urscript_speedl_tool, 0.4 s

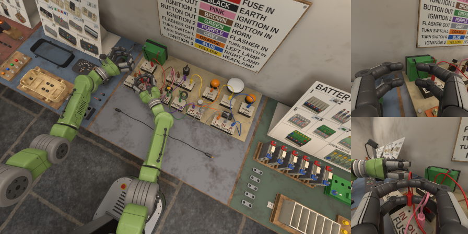R -174 699 453, -46 3 89, 89 0 46, 0, tips 18 -7 131, 18 5 131, -18 11 130, -18 -12 130. L -235 680 575, 71 4 70, 70 1 -71, 22, tips 18 19 131, 18 -19 131, -18 -19 131, -18 19 131. Base. Camera 790, -1 94 34, 100 1 0

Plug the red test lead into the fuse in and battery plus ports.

speedl(in_tool([-0.009, -0.003, -0.004, 0.00, 0.00, 0.00]), a=5) # right
rq_move(255) # right
set_thumb([0.000, 0.000, 0.000]) # right
set_index([0.000, 0.000, 0.000]) # right
set_middle([0.000, 0.000, 0.000]) # right
set_ring([0.000, 0.000, 0.000]) # right
speedl(in_tool([0.000, 0.000, 0.000, 0.00, 0.00, 0.00]), a=5) # left
rq_move(210) # left
set_thumb([0.000, 0.000, 0.000]) # left
set_index([0.000, 0.000, 0.000]) # left
set_middle([0.000, 0.000, 0.000]) # left
set_ring([0.000, 0.000, 0.000]) # left
set_base([0.000, 0.000, 0.000])
